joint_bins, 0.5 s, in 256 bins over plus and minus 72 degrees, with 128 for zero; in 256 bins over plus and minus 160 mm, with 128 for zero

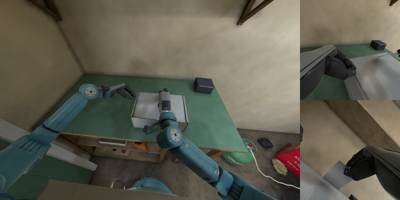R joints 24 11 -57 118 -57 -64 61, 502 -16 1003, 83 3 -56, 56 4 83, 0, tips 16 42 123, 21 54 124, 5 53 124. L joints 33 39 -26 100 73 -52 34, 533 146 946, -8 -76 -64, -100 10 0, 0, tips 15 -41 124, 22 -51 125, 4 -50 125. Torso joints 311. Base. Head 6 48. Camera 145 9 1365, 67 7 -74, 10 -99 0

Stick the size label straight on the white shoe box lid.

119 130 122 120 108 131 145 0 128 128 128 128 128 128 128 128 128 141 106 115 125 101 124 150 0 128 128 128 128 128 128 128 128 128 127 128 128 128 128 128
